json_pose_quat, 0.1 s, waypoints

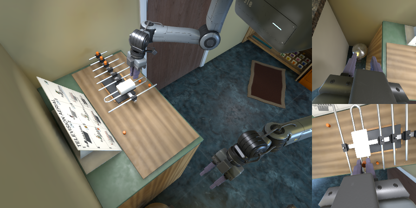R 436 -272 186, 20 5 -98, 22 -98 0, 15. L 371 317 207, 63 11 -77, 17 -99 0, 44. Base. Camera 642 371 967, -25 -48 -84, -91 42 4
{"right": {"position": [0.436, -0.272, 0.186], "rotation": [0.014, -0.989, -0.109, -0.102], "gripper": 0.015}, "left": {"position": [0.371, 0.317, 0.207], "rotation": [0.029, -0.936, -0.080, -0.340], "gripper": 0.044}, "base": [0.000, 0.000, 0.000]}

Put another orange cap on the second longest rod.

{"right": {"position": [0.474, -0.303, 0.189], "rotation": [0.012, -0.989, -0.109, -0.103], "gripper": 0.000}}
